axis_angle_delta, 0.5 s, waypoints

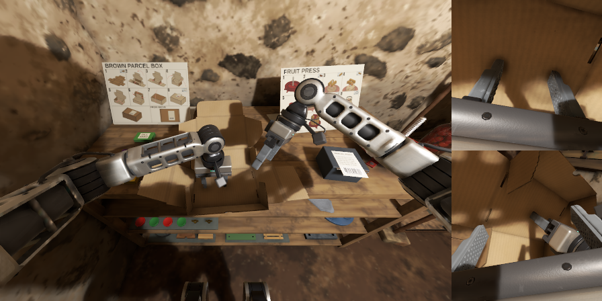R 422 -116 939, -27 43 -86, -69 54 48, 110. L 418 39 815, 0 0 -100, -7 100 0, 60. Base. Head 0 45. Camera 120 0 1281, 71 0 -71, 0 -100 0

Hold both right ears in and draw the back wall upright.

right position: 2.5 -0.1 0.5; rotation: -0.31 -0.34 0.89 20.6
left position: 0.0 0.0 -0.9; rotation: -0.05 0.98 -0.18 0.4; gripper: 6.0
base: 0.0 0.0 0.0
